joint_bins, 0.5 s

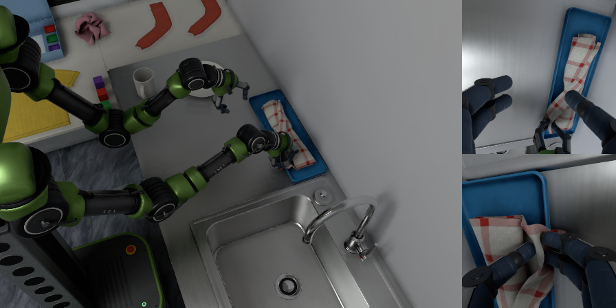R joints -16 37 62 -19 -44 -158, 795 -49 39, 30 0 -95, -95 -2 -30, 7, tips 0 -12 146, 12 13 147, -12 11 147. L joints -10 24 109 -12 -76 -169, 677 147 178, 31 2 -95, 95 7 31, 58, tips 0 38 145, 12 -37 147, -12 -37 146. Torso joints 659. Base. Camera 335 -793 1334, 18 53 -83, 94 -34 -1

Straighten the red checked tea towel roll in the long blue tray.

128 133 119 127 132 130 1 128 134 128 128 122 128 128 122 128 128 128 128 128 128 128 118 128 128 128 128 128 128 128 128 128 128 128 128 128
